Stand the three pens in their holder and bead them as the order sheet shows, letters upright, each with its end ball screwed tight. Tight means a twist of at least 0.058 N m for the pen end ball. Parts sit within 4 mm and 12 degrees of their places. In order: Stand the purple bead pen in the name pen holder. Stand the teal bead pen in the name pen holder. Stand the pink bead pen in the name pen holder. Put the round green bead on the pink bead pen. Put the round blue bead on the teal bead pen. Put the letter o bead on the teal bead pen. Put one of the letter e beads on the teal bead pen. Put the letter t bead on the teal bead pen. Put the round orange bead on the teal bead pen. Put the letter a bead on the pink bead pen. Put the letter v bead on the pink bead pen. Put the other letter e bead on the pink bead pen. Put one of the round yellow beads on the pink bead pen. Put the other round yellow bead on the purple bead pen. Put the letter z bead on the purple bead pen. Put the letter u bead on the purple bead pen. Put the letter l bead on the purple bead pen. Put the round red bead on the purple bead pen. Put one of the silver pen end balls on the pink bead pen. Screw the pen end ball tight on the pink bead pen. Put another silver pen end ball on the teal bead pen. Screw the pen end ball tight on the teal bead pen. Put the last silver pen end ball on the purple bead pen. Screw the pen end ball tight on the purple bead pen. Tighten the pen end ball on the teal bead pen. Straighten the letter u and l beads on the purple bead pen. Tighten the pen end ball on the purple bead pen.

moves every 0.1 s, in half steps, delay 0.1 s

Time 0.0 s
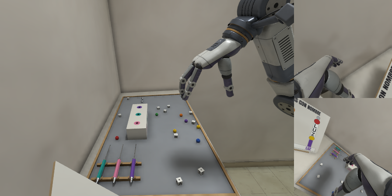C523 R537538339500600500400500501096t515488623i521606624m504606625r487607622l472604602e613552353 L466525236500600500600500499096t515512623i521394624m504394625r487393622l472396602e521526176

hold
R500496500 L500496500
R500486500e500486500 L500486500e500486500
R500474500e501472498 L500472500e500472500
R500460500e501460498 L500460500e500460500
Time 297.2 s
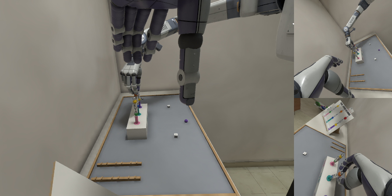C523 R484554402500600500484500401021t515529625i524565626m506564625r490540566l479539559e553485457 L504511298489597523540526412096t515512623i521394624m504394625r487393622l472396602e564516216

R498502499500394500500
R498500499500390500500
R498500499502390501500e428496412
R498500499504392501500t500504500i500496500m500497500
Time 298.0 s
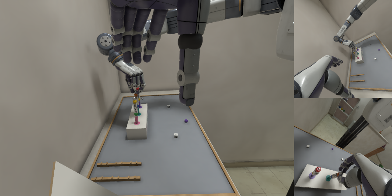C523 R483554401500600498599499483010t515534625i524559626m506560625r490540566l479539559e530487428 L504511298489597523540526412096t515512623i521394624m504394625r487393622l472396602e564516216

R499500504t500505500i500494500m500495500
R499500504502502501500t500500499i500498499m500495500
R499500502502536501500t500504499i499496499m500499500e507498515
R500502500502580501500t501511497i499495498m500498498r500500498l500500499
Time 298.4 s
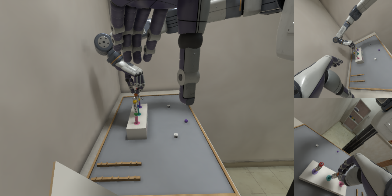C523 R483554401500600499599500485006t515535625i524555626m506556626r490540566l479539559e530486429 L504511298489597523540526412096t515512623i521394624m504394625r487393622l472396602e564516216

R501500503500604500500t502517495i498493498m500497497r500500497l500500497
R502500505498610499500t503517494i498492497m500494497e548504579
R500500504500608500500i498491497m499492497r500500497l501500497
R502500501500608500500r500500497
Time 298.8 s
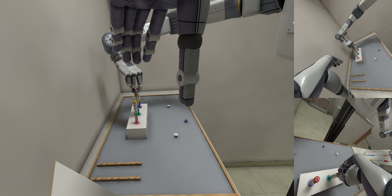C523 R483554402500600500562500422003t514539624i524555626m506557625r490540564l479540557e540487444 L504511298489597523540526412096t515512623i521394624m504394625r487393622l472396602e564515216

R503500499499610502500t503514495r500500497l501501498e574492583
R500500500499608502500r500500497l500500498
R500500500497600501500e566480558 L500500500
R503500499497592501500t502514495m501495497r500501497l500500498e556468546
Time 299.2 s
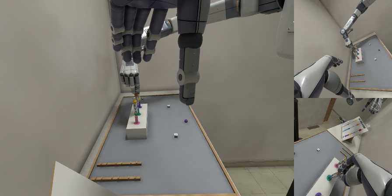C523 R483554402501600501488501401001t514539624i525554626m505555625r490540560l479540554e555484459 L504511298489597523540526412096t515512623i521394624m504394625r487393622l472396602e564515216

R503500499499582502500
R501500498499570502500
R501500498499560502500r499501498l500501499e513468511
R501500498500558500500
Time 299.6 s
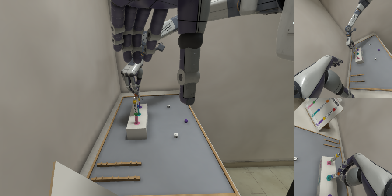C523 R484555402500600500435500424001t513539624i525554626m506555625r490541558l479540552e562477464 L504511298489597523540526412096t515512623i521394624m504394625r487393622l472396602e564516216

R501500498498558499500e509494505 Le500500500
R501500498498560499500
R500500500500560500500r500502499l500501499
R498500499502564501500
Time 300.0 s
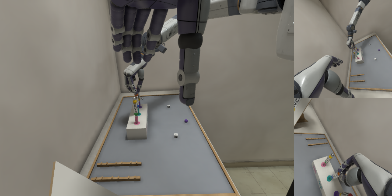C523 R484555402501600499409500458001t513539624i525554626m507555625r490542556l478541552e563478465 L504511298489597523540526412096t515512623i521394624m504394625r487393622l472396602e564516216

R496498499500578500500
R496498499500590500500
R497500497500600500500
R497500497502606501500e431518445
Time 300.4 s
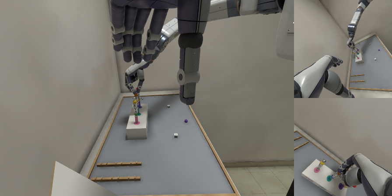C523 R484554402500600499401500516001t513539624i525554626m507556625r490543556l478542551e556482460 L504511298489597523540526412096t515512623i521394624m504394625r487393622l472396602e564516216

R498500499503610499500
R498500499501610498500e427516426
R498500499501608498500
R498500499501608496500
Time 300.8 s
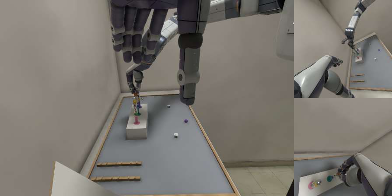C523 R483554401499600499444500583001t513539624i525554626m507556625r490543556l478542551e542486446 L504511298489597523540526412096t515512623i521394624m504394625r487393622l472396602e564516216

R500500500501608496500e452522429
R500502500501608496500e455494432
R501500498501576498500e467480452
R501498498501534498500
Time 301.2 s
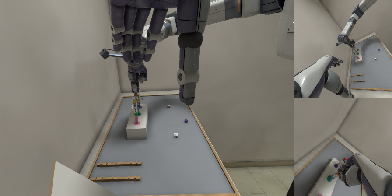C523 R483554401499600500517500598001t513539624i525554626m507556624r490543556l478542551e533487433 L504511298489597523540526412096t515512623i521394624m504394625r487393622l472396602e564515216

Ri497492497m499495498
Rt503510497i497494498m499497499
Ri497494497
hold
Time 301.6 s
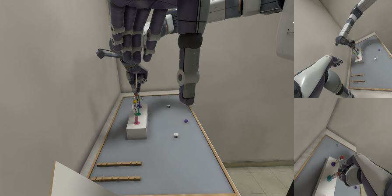C523 R483554401500600500525500597001t513539624i525554626m506556625r490543556l478542551e533487433 L504511298489597523540526412096t515512623i521394624m504394625r487393622l472396602e564515216

Ri498493497
hold
R500500500
Rt503509497i498493498
R500500500500498500500t503503499i499498499m501500499r500499502l500499501e498490499
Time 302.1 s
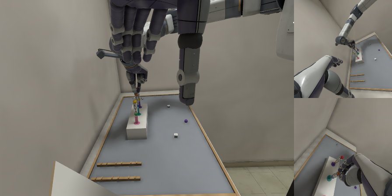C523 R483554401500600500524500597001t513539624i525555626m505556625r490543556l478542551e533487433 L504511298489597523540526412096t515512623i521394624m504394625r487393622l472396602e564516216

R500500500500482500500t502495500i499505499m501505500r500498506l501499504e499474504
R500500500500442500500t502491500i500510500m501508500r500497509l501498508
R499500502500408500500t501490500i500508499m500508500l501498507e527466548
R504498501500394500500i499506500m500505501r500499505
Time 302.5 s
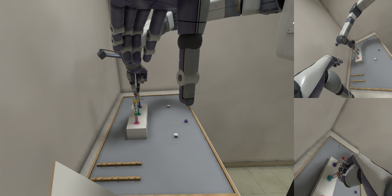C523 R483555401500600500496500600014t515533624i525562626m506562625r490540563l479540557e535481438 L504511298489597523540526412096t515512623i521394624m504394625r487393622l472396602e564516216

R504498501500392500500t500498501i499501500m500501501
R502500501497394501500l500500501
R502500501497394501500t500501500m500499500
R502500501499394502500e569488568
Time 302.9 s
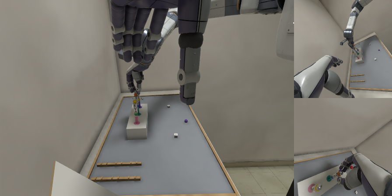C523 R483554401500600500425501566020t515529625i524564626m506565626r490540566l479539559e547477452 L504511298489597523540526412096t515512623i521394624m504394625r487393622l472396602e564516216

R501500503499394502500
R499500502499400502500
R499500502498406499500e546482532 Le498500499
R499498504498424499500
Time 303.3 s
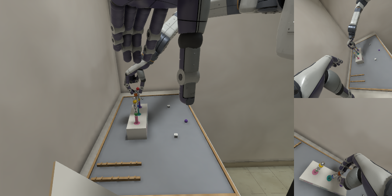C523 R484555401500600501400500495020t515530624i524564626m506564626r490540566l479539560e559474462 L504511298489597523540526412096t515512623i521394624m504394625r487393622l472396602e564515216

R497498503497440501500
R497500501497448501500
R497500501499450502500
R497498503500450500500
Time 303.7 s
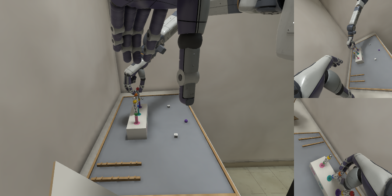C523 R484555401500600500412500452020t515530624i524564626m506564626r490540566l479539560e560471463 L504511298489597523540526412096t515512623i521394624m504394625r487393622l472396602e564515216

R497498503500452500500e501522503
R498500499500452500500
R502504501500450500500e501548503 Le501500498
R500500500499442502500e497556497
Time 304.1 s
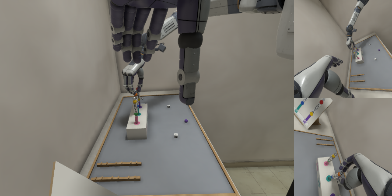C523 R483554402500600500435500424020t515530624i524564626m506564626r490540566l479539560e560477463 L504511298489597523540526412096t515512623i521394624m504394625r487393622l472396602e564515216

R499500502500428500500e484560486
R497500501500412500500
R498502499500400500500
R498500499500396500500
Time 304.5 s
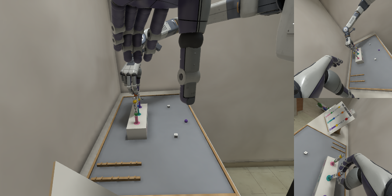C523 R483554402500600500487500401020t515530624i524564626m506564626r490540566l479539560e553487457 L504511298489597523540526412096t515512623i521394624m504394625r487393622l472396602e564515216

R499500497500392500500e420512422
R499500497502390501500
R498500499502392501500e428490412
R498500499504390500500t500504500i500494500m500494500
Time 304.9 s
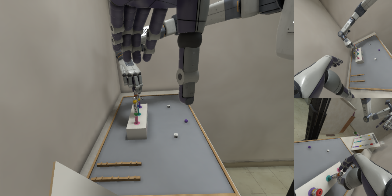C523 R483555402499600498562499422020t515530624i524564626m506564626r490540566l479539560e538489440 L504511298489597523540526412096t515512623i521394624m504394625r487393622l472396602e564515216

R496498500504392501500e447486419
R497500501504398501500t500504500i500494500m500494500
R499498502504438500500t500504500i500494499m500494499
R499498502504478500500t500504500i500494500m500494500
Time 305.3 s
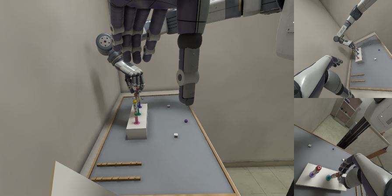C523 R483555401500600498599500484010t515534624i524558626m506558626r490540566l479539560e530487428 L504511298489597523540526412096t515512623i521394624m504394625r487393622l472396602e564515216

Rt499500500i500496500m500494500
R499500504502506501500t500504499i499499499m500499499
R499502502502544501500t501510497i499497498m500498498r500500498l500500498
R499502502502586501500t502513496i499497498m500498497r500500497l501500497e525504548
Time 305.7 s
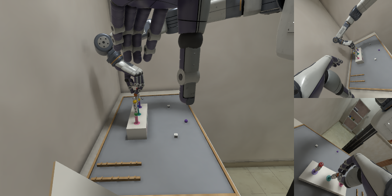C523 R483554401500600499599500483007t515533625i524555626m506555626r490540566l478539560e531487429 L504511298489597523540526412096t515512623i521394624m504394625r487393622l472396602e564515216

R501500503500606500500i499495498m499496497
R502500505500608500500t502511496i498494498m499494497r500500497l501501497
R501500503499608502500t502512496i498493497r500500497e562500587
R500498500499610502500l500500498
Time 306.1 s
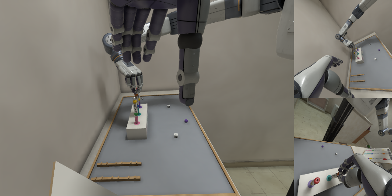C523 R483555402500600501559500420004t515537624i524556625m506555625r490540562l479540556e541488445 L504511298489597523540526412096t515512623i521394624m504394625r487393622l472396602e564515216

R502498501497610501500t501512496i498492497r500500497l500500498e578488584
R502498501497608501500l500500498
R503498499497600501500r500501497l500501498
R503498499499588502500e548468539
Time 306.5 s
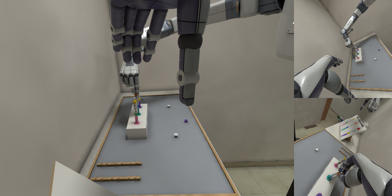C523 R483555402501600500483501401003t515537624i523556625m506554625r490540559l479540553e556485460 L504511298489597523540526412096t515512623i521394624m504394625r487393622l472396602e564515216

R501498498499578502500
R501498498499568502500r500501498l500501498
R501500498500560500500e515470512
R501500498500556500500
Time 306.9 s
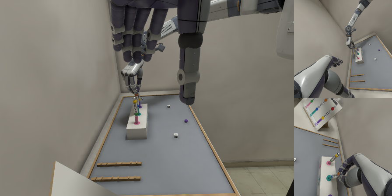C523 R484555402500600500433500425003t515537624i523556625m506555625r490541557l478541552e562478464 L504511298489597523540526412096t515512623i521394624m504394625r487393622l472396602e564515216

R501500498498556499500r500502499e509500505 Le500500500
R501500498498560499500
R500500500500564500500
R501500498502570501500
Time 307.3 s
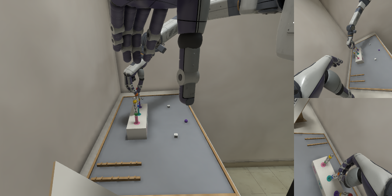C523 R484555402501600499408500460003t515537624i523556625m506555625r490543556l478542551e563479465 L504511298489597523540526412096t515512623i521394624m504394625r487393622l472396602e564515216

R499500497502582501500
R499500497500596500500
R497500497500602500500e441514457
R496500499500606500500
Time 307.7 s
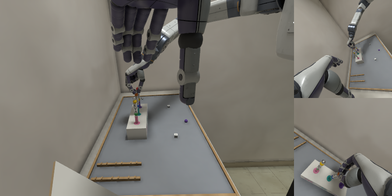C523 R484555401500600499403500523003t515537624i523556625m506555625r490543556l478542551e555483459 L504511298489597523540526412096t515512623i521394624m504394625r487393622l472396602e564515216

R498500499503608499500
R499500497501610496500e431524428
R499500497501610496500
R498500499501608496500e446524427
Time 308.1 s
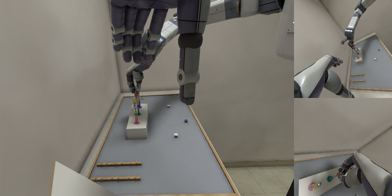C523 R483555401499600498449501586004t515537624i523555625m506555625r490543556l478542551e541488445 L504511298489597523540526412096t515512623i521394624m504394625r487393622l472396602e564515216

R501502498501608496500e451502431
R501502498501600496500e455476437
R501500498501566498500i499495498m500492497
R501498498501526498500e489490483
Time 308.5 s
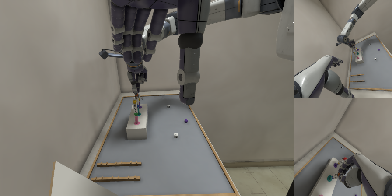C523 R483555401499600500520500598004t512537624i523554625m506556625r490543556l478542551e533487433 L504511298489597523540526412096t515512623i521394624m504394625r487393622l472396602e564515216

hold
hold
hold
hold
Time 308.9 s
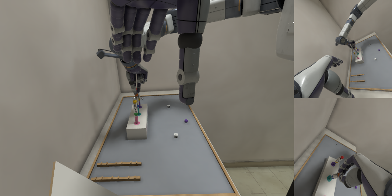C523 R483555401500600500525500597004t513536624i523554625m506556626r490543556l478542551e532486433 L504511298489597523540526412096t515512623i521394624m504394625r487393622l472396602e564515216

hold
R498500499500496500500t502506498i500497499m500496498
R498502499500486500500t500499500i500499500m500499500
R500502500500454500500t500498500i500502500m500502500
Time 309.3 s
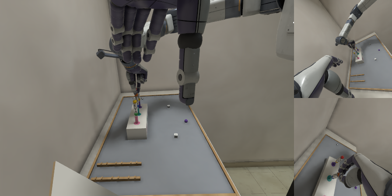C523 R483555401500600500521500598005t513535624i524554625m506556626r490543556l478542551e533486433 L504511298489597523540526412096t515512623i521394624m504394625r487393622l472396602e564515216

R500500500500422500500t500496500i500505500m500504500
R502500501500406500500t501494500i500509500m500509500r500499502l500499501e530468552
R502500501499404502500t502494500i500509500m500509499r500497503l501498505
R502500501500404500500t502497500i500505500m500505499r500498506l500499504
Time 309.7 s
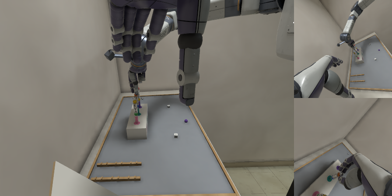C523 R483555401500600500458500591019t514529624i524562625m506564625r490542557l478540552e539481443 L504511298489597523540526412096t515512623i521394624m504394625r487393622l472396602e564515216

R504500500500402500500m500501500r500499504l501498504
R502500501498404499500t501501500l500499504e559480564
R502500501497404501500m500499500r500500502l501499504
R502498501497402501500m500499500
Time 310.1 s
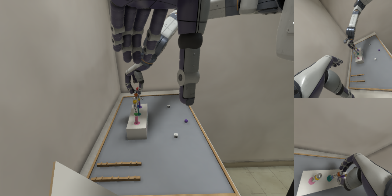C523 R483555401500600500408500539021t515529624i524564625m506565625r490541562l479539558e551478456 L504511298489597523540526412096t515512623i521394624m504394625r487393622l472396602e564515216

R501500503499404502500i500500501r500500502e557486547
R499500504499414502500r500500502
R501500503498422499500e524470515 Le500498500
R499500502498430499500t500503501i500494500m500495500r500500502e508460503
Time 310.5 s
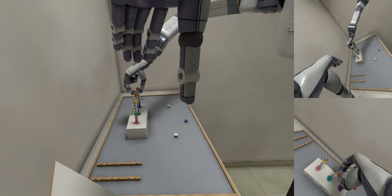C523 R484555401501600501403501474020t515529624i524564626m506564625r490540564l479539559e560473463 L504511298489597523540526412096t515512623i521394624m504394625r487393622l472396602e564515216

R495498502497442501500
R497498503497452501500t500504500i500493499m500495500
R499500504500454500500t500506500i500493500m500495500e500504500
R499500504500460500500t500506500m500495500e506530507
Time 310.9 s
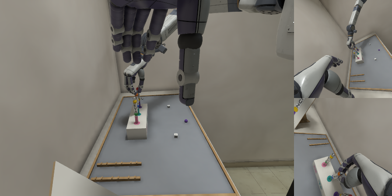C523 R484555401500600500421500439009t515534625i524556626m506558625r491540566l479539559e560469462 L504511298489597523540526412096t515512623i521394624m504394625r487393622l472396602e564515216

R499500502500476500500t500505500i500494500m500495500
Rt500503499i499497499m500499499
Rt500509497i499495498m500497498r500500499l500501499
Rt501516494i498493497m499494496r500500497l500500497
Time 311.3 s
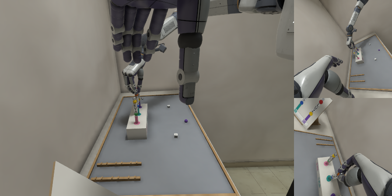C523 R484555402500600500428500431005t515535625i524554626m506557625r491540565l479539559e560473463 L504511298489597523540526412096t515512623i521394624m504394625r487393622l472396602e564515216

Rt502517493i498492496m499492496
R500500500500506500500t502517494i498491496m499491496r499500497l501500497
R500500500500524500500r499500497e507500505
R501500498500538500500l501501498
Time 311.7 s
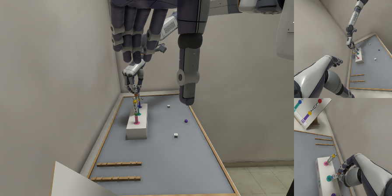C523 R484555402500600500423500436001t516538624i524552625m505556625r490540562l479539555e561473463 L504511298489597523540526412096t515512623i521394624m504394625r487393622l472396602e564515216

R501500498500544500500r500500497l500500498
R501500498500548500500
R498500499500548500500i498494498m500490496r500501497l500500498
R498500499500546500500
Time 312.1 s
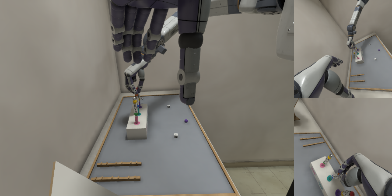C523 R484555401500600500406500466001t515538624i524551625m505556625r490540559l479539553e561474464 L504511298489597523540526412096t515512623i521394624m504394625r487393622l472396602e564515216

R498498499500548500500
R498500499500548500500m500490495r500501498l500501499
R498500499500546500500
R498500499500546500500
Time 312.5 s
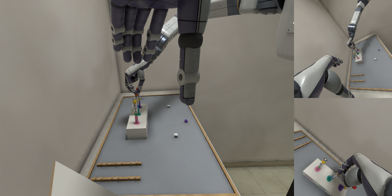C523 R484555401500600500400500500001t515537624i524550625m506557626r490542556l478540552e558477462 L504511298489597523540526412096t515512623i521394624m504394625r487393622l472396602e564515216

R498500499500548500500i498496498r500502499l500501499e472506479
R498500499500548500500
R498500499500546500500
R498500499501546498500e467502473
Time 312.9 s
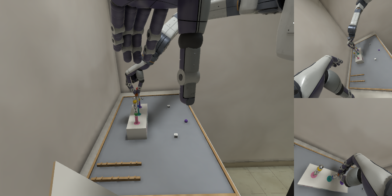C523 R484555401499600500406499534001t513537624i523550624m506557626r490543556l478541551e553479458 L504511298489597523540526412096t515512623i521394624m504394625r487393622l472396602e564515216

R498500499501548498500
R497500501500546500500
R499500502500546500500t506516494i499498500m499487494
R499500502501540498500e474502473
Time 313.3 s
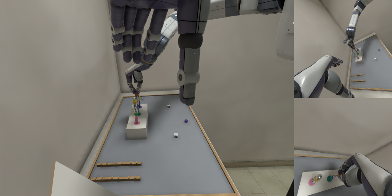C523 R483555401499600500424500565001t513538624i523550624m506557626r490543556l478541551e546480452 L504511298489597523540526412096t515512623i521394624m504394625r487393622l472396602e564515216

R500500500501524498500
hold
hold
hold
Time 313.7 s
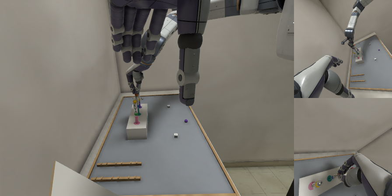C523 R483555401500600500431500572001t514538624i523550625m506557626r490543556l478541551e544480449 L504511298489597523540526412096t515512623i521394624m504394625r487393622l472396602e564515216

hold
R499500502500496500500t503511497i499498499m500492496
R499500502500488500500t501503499i500499500m500498499
R499500502498454499500t500498500i500502500m500502500
